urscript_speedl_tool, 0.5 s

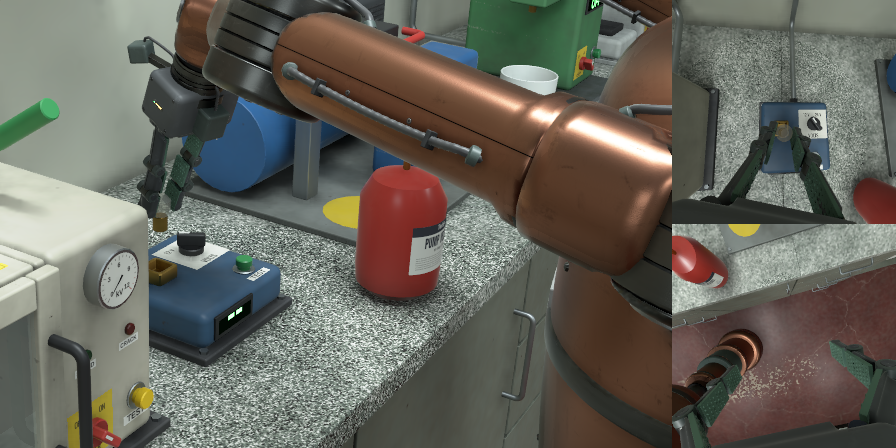R 481 369 1453, 0 100 0, 50 0 87, 138. L -180 547 1269, -26 93 26, 71 0 71, 25. Camera 727, 3 41 91, 100 -6 0

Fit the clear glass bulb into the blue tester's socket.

speedl(in_tool([0.000, 0.000, 0.000, 0.00, 0.00, 0.00]), a=5) # right
rq_move(0) # right
speedl(in_tool([-0.001, 0.003, 0.010, 0.00, 0.00, 0.00]), a=5) # left
rq_move(215) # left
